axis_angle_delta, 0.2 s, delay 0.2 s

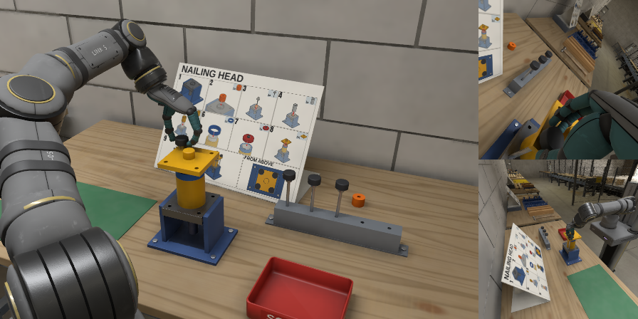R 529 144 222, 1 0 -100, -5 -100 0, 31, tips 13 17 105, 20 61 105, 6 61 105. Base. Camera -174 -268 605, 82 33 -47, 38 -93 0

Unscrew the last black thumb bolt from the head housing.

position: -0.2 0.0 -0.1; rotation: -0.03 0.08 -1.00 8.0; gripper: 3.1; thumb: 0.0 0.0 0.0; index: 0.0 0.0 0.0
base: 0.0 0.0 0.0
